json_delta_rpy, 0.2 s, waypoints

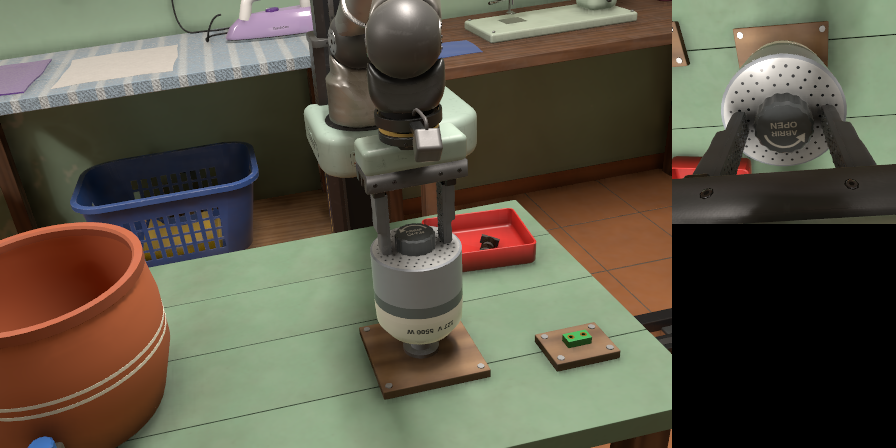R 680 -86 170, 0 0 -100, 1 -100 0, 60. Camera 1325 -263 551, -87 12 -47, 19 98 -10

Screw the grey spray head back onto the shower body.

{"arm": {"position": {"x": 0.0, "y": 0.0, "z": 6.0}, "rotation": {"roll": 0.0, "pitch": 0.0, "yaw": -0.4}, "grip": 0.73}}
